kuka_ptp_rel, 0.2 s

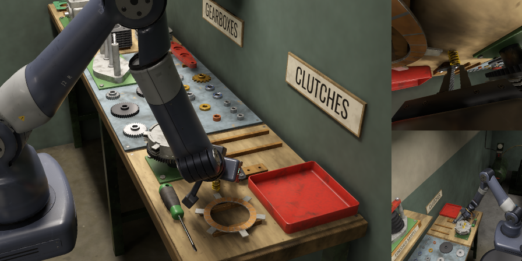R joints 22 52 106 93 48 29, 522 -6 35, 54 59 -60, -73 68 1, 16. Torso joints 478. Base. Camera 83 -880 715, 33 79 -51, 92 -39 0

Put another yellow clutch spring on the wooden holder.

PTP_REL {A1 0.14, A2 -1.57, A3 0.41, A4 -1.16, A5 0.01, A6 1.54}
GRIP(24.8)
